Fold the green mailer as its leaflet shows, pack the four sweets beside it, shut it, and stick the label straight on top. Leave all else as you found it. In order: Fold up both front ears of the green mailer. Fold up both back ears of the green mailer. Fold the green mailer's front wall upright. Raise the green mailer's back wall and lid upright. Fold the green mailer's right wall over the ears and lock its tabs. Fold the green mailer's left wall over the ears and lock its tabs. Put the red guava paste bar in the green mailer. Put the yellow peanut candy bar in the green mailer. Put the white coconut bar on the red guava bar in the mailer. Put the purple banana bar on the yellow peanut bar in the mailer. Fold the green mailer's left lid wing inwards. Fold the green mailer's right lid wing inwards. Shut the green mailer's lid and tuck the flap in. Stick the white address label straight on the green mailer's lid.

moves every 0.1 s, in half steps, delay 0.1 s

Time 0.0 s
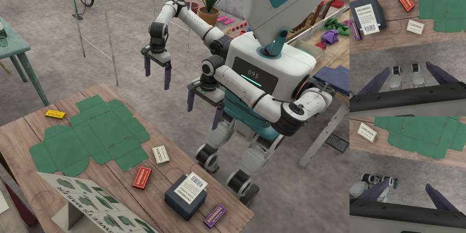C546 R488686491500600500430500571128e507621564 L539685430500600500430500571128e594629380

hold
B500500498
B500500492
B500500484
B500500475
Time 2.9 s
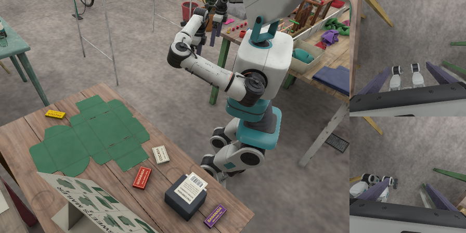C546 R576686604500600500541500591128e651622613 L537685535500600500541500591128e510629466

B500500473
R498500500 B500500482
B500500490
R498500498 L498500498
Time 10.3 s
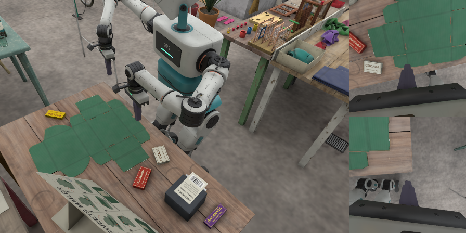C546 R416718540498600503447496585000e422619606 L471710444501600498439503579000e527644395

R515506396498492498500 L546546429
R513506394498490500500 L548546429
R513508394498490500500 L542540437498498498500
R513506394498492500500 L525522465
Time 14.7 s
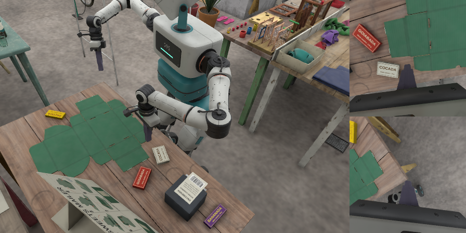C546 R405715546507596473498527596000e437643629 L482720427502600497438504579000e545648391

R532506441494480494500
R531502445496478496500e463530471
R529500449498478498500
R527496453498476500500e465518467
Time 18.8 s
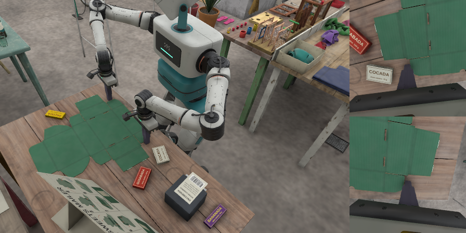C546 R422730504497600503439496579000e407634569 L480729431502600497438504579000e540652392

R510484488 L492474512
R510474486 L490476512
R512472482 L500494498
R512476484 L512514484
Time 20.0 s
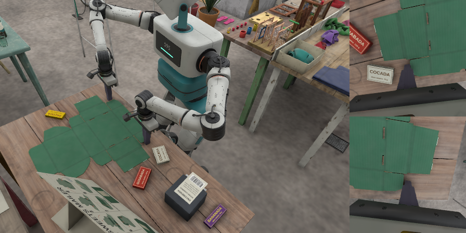C546 R422730504498600503439496579000e407634569 L480730431502600497438504579000e541653392

L486458518502500502500
L481460524506500504500
L477466529510502508500
L475470533514502512500
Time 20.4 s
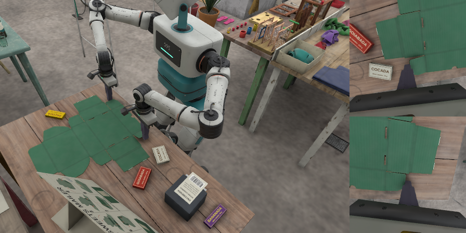C546 R422730504497600504439495579000e407634568 L477721433501600499438502578000e539650392

L471480537518502512500
L471488541518502512500
L471492537516500512500e500504500
L473496537518500512500e506502498
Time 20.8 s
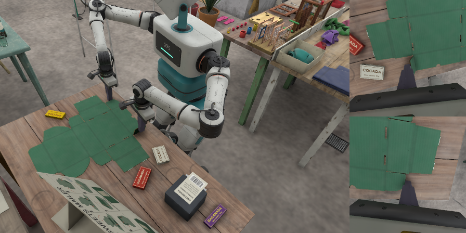C546 R423730503497600503438496579000e407634569 L472717441492599510439487578000e539650392

L473504535518500514500e510510498
L473510533518500514500
L473516531518500514500
L475524527518500514500
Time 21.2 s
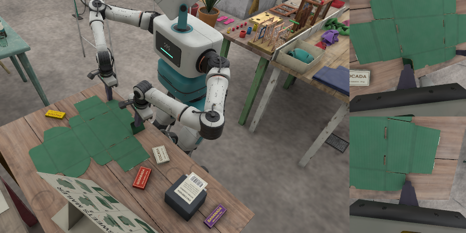C546 R423730503497600503438496579000e407634569 L466718449482596522441471575000e540654392

L479530525516500512500
L483536522514500510500
L488540516508500506500
R502500496 L492540510
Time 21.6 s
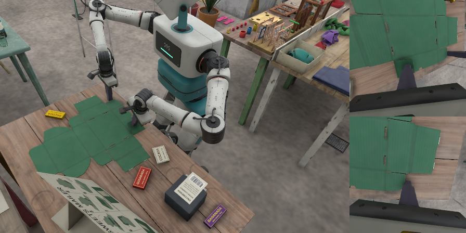C546 R423730503498600503438496579000e407634569 L461725454474591533444458572000e542660392

R506486492 L496526506
R510468484 L498518504
R517460478496498498500 L498518504502500500500
R521460473494498494500
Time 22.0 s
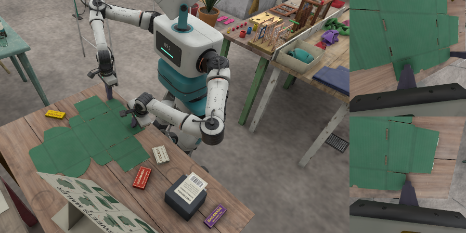C546 R424726502497600504438495579000e407632568 L461728455474591532444458572000e542661393

R527464467488500490500
R531470461484500488500
R533480457482500486500
R535492453480502483500e500504504
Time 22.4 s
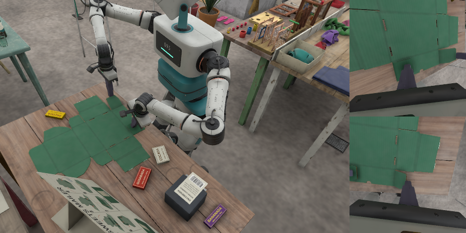C546 R428718497503600496438505578000e407631569 L461727455473591533444458571000e542661393

R527492461482502486500
R527496465482500488500
R527504463482500486500
R527510465480500485500
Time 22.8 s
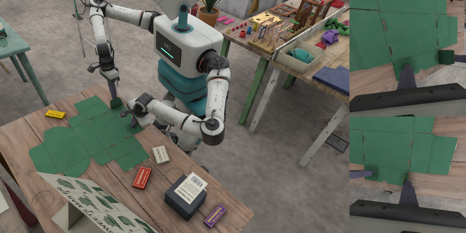C546 R435717489513598484439520577000e407633570 L461728455473590533444457571000e542661393

R523518467480500485500
R523524469482500486500
R519532472484500488500
R517536478488500490500
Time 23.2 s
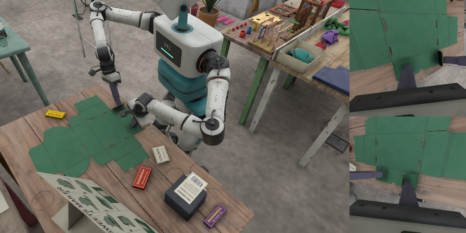C546 R440721482523593471442537573000e406640571 L461728455473590533444457571000e542661393

R510540484492500494500
R506540488
R504528494
hold
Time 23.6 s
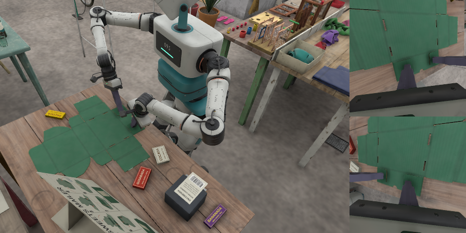C546 R442727479526591466444542571000e406644571 L461727455473590533444457571000e542661393

R502518496
hold
R500512498 L500512500500500498500
R488486504504498500500 L506486492498496496500
R476458513508494504500e502468508 L515456480494494492500
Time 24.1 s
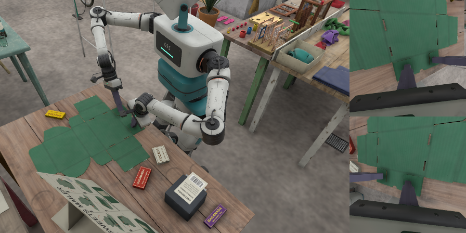C546 R442727479526591467444542571000e406644571 L461727455473591533444458571000e542660392

R463442529514496512500e504452510 L527440465484496488500
R461448545522498519500e506446502 L537448455476500481500
R455466553525500523500 L543468445475500477500
R447482553525500523500 L542484437475500477500
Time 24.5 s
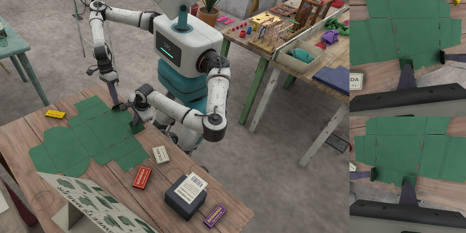C546 R434717486517596479438527574000e407634572 L467717447483596520439473574000e542651392

R431496526522500517500 L514496428480500483500
R416504494516500510500 L478504421486500488500
R411510472512500508500 L454510415490500490500
R409512462508500508500e499504448 L446510417492500494500e464492505
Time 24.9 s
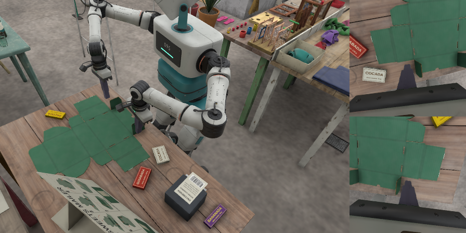C546 R418716490506600493437510577000e407632566 L467716430494600508436491576000e537649392

R411512458506500506500e501506444 L446510419492500496500
R411512460506500506500e504510442 L444512418492500496500
R409512460506500506500e506516436 L444514418492500496500
R409512458506500508500e510520430 L444512418492500496500
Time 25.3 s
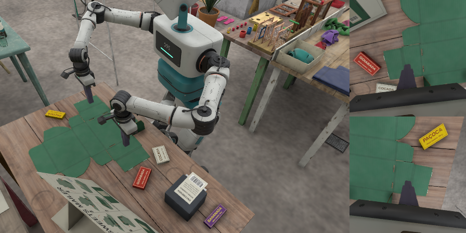C546 R399718481503600499436503577000e408635553 L455718413499600503436497577000e528648395

R409510458504500508500e514522426 L444510418492500496500
R415510462504500508500 L448510423492500496500
R447506475 L467506451
R480502489
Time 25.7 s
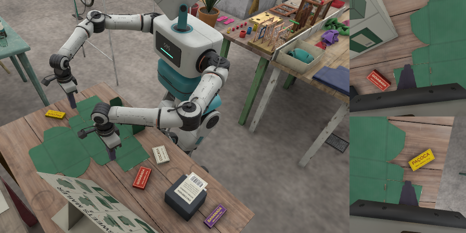C546 R380720473499600503436497577000e411639539 L444720396503600499436503577000e517649400

R498500498500500502500 L498500498
R500500500 L498500500498500502500
L498502500
R500502500 L500504500
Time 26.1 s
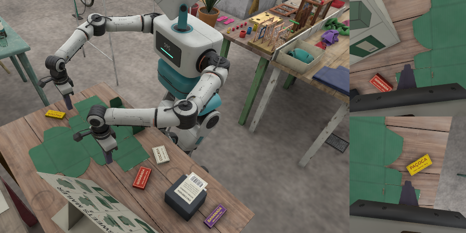C546 R380720473498600503436496577000e411639538 L444720395502600498436503577000e517649400

R502514498 L500514502
R502526496 L498526504
R502532494 L496530504
R502530496 L496530504
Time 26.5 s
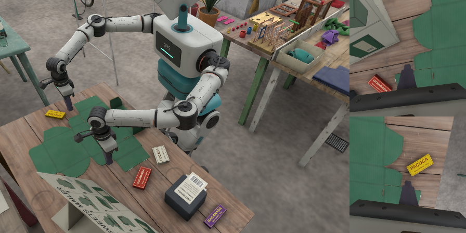C546 R380724472498600503436496577000e411642537 L443724396502600497436503577000e517651400

R504530496 L496530506
R504528494 L494528506
R506518492 L492518510
R510506488 L490506512
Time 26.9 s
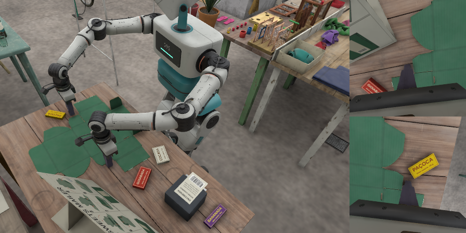C546 R381730471498600503436496577000e412645536 L442730397502600497436504577000e515653401

R510498486 L490498514
R508494490 L492494510
R506484492 L494484508
R510476490 L492476512
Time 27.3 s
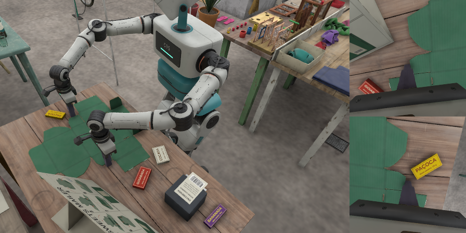C546 R382729469497600503436496577000e412644534 L441729398503600497436504577000e514653402

R512472486 L488472516
R510476486 L488476514
R500494500 L500494500
R488516514 L512514486
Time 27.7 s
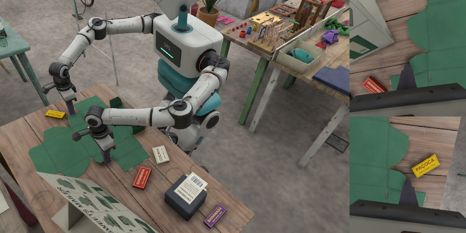C546 R383724469497600504436495577000e412642534 L440724399503600496436505577000e513651402

R486530518 L514528482
R490530510 L508530490
R502520496 L498520504
R510506488 L490504512
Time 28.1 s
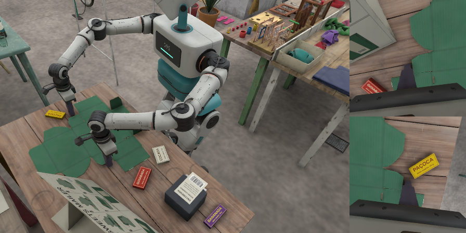C546 R381730471498600503436496577000e412645536 L442730397502600497436503577000e515654401

R510502488 L486486518
L486468516
L486458518502500502500
L479460523506500504500
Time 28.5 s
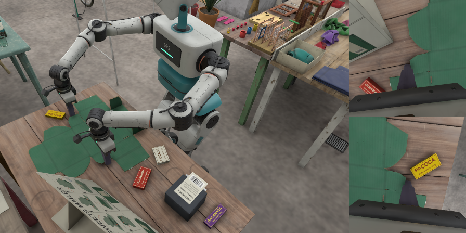C546 R381730470497600503436496577000e412645535 L440726400503600497436504577000e513651402

L475466527510500508500
L471472533514500512500
L467478539516500514500
L465488541516500514500
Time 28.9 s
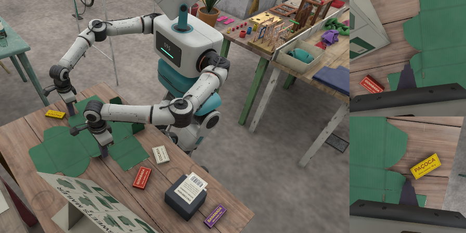C546 R382730470497600503436496577000e412645535 L436718405497600504436495576000e513650402

L469494535516500514500
L471498533518500514500
L471504533518500514500
L471512533518500514500
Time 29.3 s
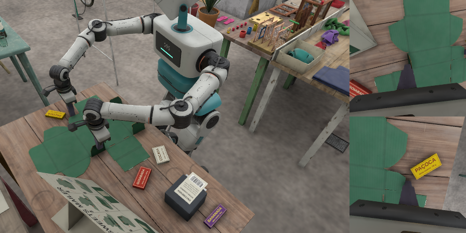C546 R382730470497600503436496577000e412645535 L429717413487598516437479575000e513652402

L473518531518500514500
L475524527518500514500
L477530525516500514500
L481536522512500510500
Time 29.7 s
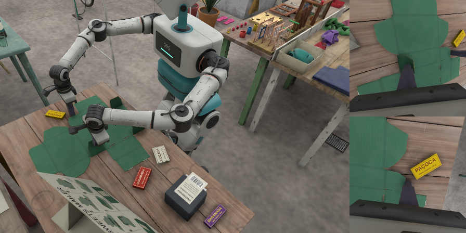C546 R382730470497600503436496577000e412645535 L424721419477593528440463571000e515659402

L488540516506500506500
R504500496 L492540512502500502500
R508486492 L496528506
R512468484
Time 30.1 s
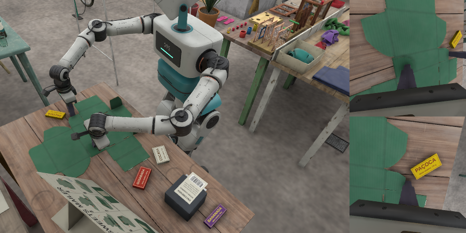C546 R382730470497600503436496577000e412645535 L421727422473591532442458570000e515662403

R519460476498498496500
R523462473494498494500
R527468467488498492500
R531474463486500488500
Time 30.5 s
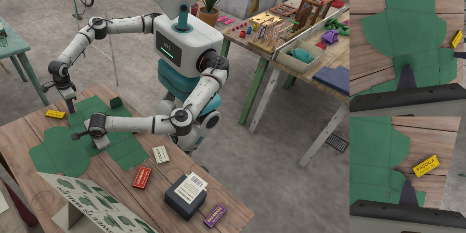C546 R384721467498600501436498577000e412641535 L421727422473591532442458570000e514662403

R533482461484500486500
R533492461484498486500
R527492465484500486500
R529498465484500486500
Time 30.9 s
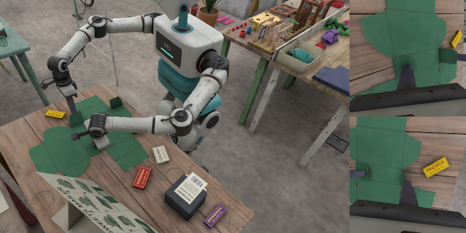C546 R391717459508599490436513576000e412641535 L421727422473591532442458570000e514662403

R529504465482500486500
R527512465482500484500e498518506
R525520467482500484500e498522504
R523526469482500486500
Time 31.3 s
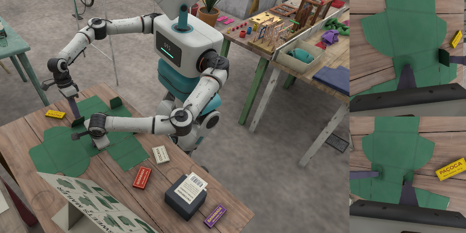C546 R397718452519596478439529574000e412645536 L421727422473591532442458570000e514662403

R519532474484500488500
R515538478488500490500
R510542484494500494500
R508542490498500498500
